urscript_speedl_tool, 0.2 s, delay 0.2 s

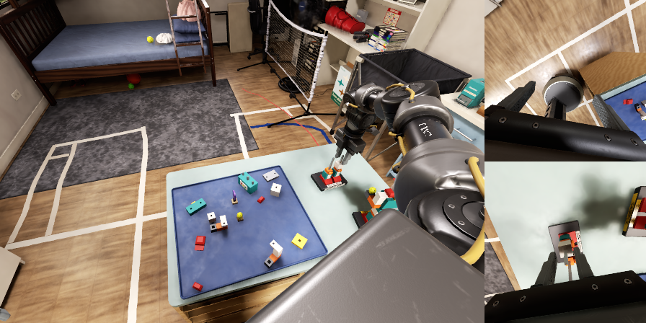R 402 645 643, 0 100 0, 34 0 -94, 32. L -460 479 30, 1 100 0, 46 -1 89, 110. Base. Camera 778, 0 72 70, 100 0 0

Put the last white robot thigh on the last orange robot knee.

speedl(in_tool([-0.193, -0.018, -0.105, -0.02, -0.01, -0.67]), a=5) # right
rq_move(161) # right
speedl(in_tool([0.000, 0.000, 0.000, 0.00, 0.00, 0.00]), a=5) # left
rq_move(0) # left
set_base([0.000, 0.000, 0.00])
